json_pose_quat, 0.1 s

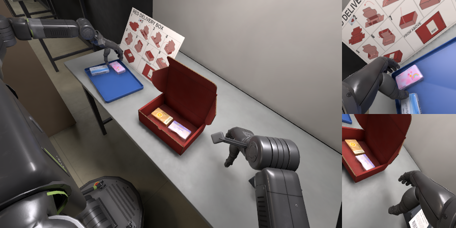R 474 -292 164, 0 0 -100, 87 49 0, 84, tips 15 -3 124, 21 96 125, 4 96 125, -12 96 121, -28 97 106. L 517 489 62, 0 0 -100, -100 3 0, 74, tips 15 -2 125, 21 -91 126, 4 -91 125, -12 -92 121, -27 -93 108. Base. Camera 130 -290 635, 50 38 -78, 71 -70 11
{"right": {"position": [0.474, -0.292, 0.164], "rotation": [0.001, -0.507, -0.862, 0.002], "gripper": 0.084, "thumb": [0.015, -0.003, 0.124], "index": [0.021, 0.096, 0.125], "middle": [0.004, 0.096, 0.125], "ring": [-0.012, 0.096, 0.121], "little": [-0.028, 0.097, 0.106]}, "left": {"position": [0.517, 0.489, 0.062], "rotation": [0.001, 0.696, -0.718, -0.001], "gripper": 0.074, "thumb": [0.015, -0.002, 0.125], "index": [0.021, -0.091, 0.126], "middle": [0.004, -0.091, 0.125], "ring": [-0.012, -0.092, 0.121], "little": [-0.027, -0.093, 0.108]}, "base": [0.000, 0.000, 0.000]}

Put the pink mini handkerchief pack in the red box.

{"right": {"position": [0.474, -0.291, 0.164], "thumb": [0.015, -0.002, 0.124], "index": [0.021, 0.097, 0.125], "middle": [0.004, 0.095, 0.125], "ring": [-0.012, 0.097, 0.121]}, "left": {"position": [0.518, 0.484, 0.062]}}
